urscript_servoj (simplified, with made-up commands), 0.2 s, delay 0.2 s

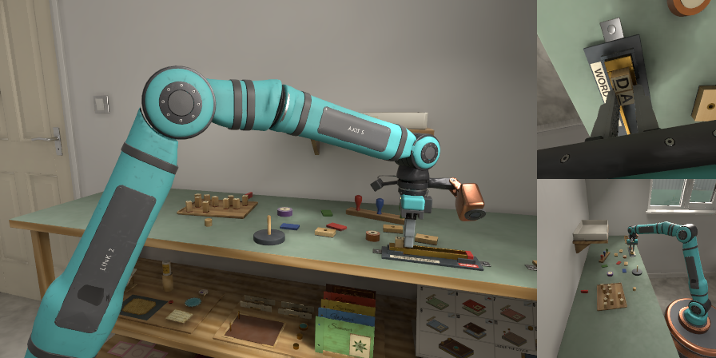R joints 58 21 85 0 74 38, 490 -675 842, 0 0 -100, 100 -9 0, 19. Base. Camera -366 -519 1163, 95 22 -20, 23 -97 -1
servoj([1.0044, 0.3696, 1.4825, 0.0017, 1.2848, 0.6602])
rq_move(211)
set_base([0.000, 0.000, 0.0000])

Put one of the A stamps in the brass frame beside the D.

servoj([1.0043, 0.3694, 1.4812, 0.0012, 1.2878, 0.6604])
rq_move(186)
set_base([0.000, 0.000, -0.0001])
